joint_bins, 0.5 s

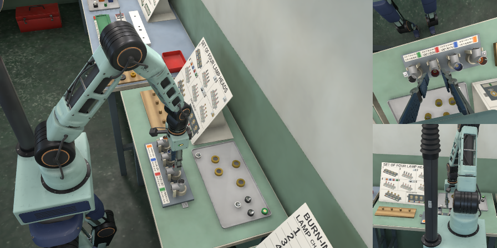R joints -2 33 12 125 -16 24 25, 405 83 109, -1 0 -100, -4 100 0, 40. Torso joints 436. Base. Camera 203 -697 1182, 20 65 -73, 97 -25 4

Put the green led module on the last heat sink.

162 146 134 84 127 155 94 73 128 128 128 128
